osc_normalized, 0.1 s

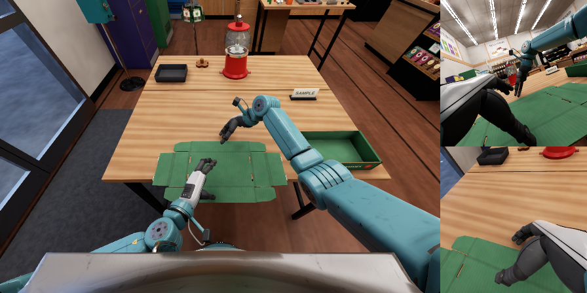R 544 -11 908, -41 64 -65, 85 1 -53, 76, tips 15 1 124, 21 92 125, 4 92 125. L 348 24 923, 50 -46 -73, -83 -1 -56, 96, tips 15 12 123, 21 -106 124, 4 -106 125. Base. Head 0 54. Camera 119 0 1423, 59 0 -81, 0 -100 0

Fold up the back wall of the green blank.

[0.000, 0.000, 0.000, 0.000, 0.000, 0.000, -0.53, -0.002, 0.013, 0.001, 0.000, 0.000, 0.000, 0.000, -0.011, 0.000, 0.005, 0.001, -0.007, 0.000, 0.000, 0.000, -1.00, 0.000, 0.000, 0.000, 0.000, 0.000, 0.000, 0.000, 0.000, 0.000, 0.000, 0.000, 0.000, 0.000, 0.000]
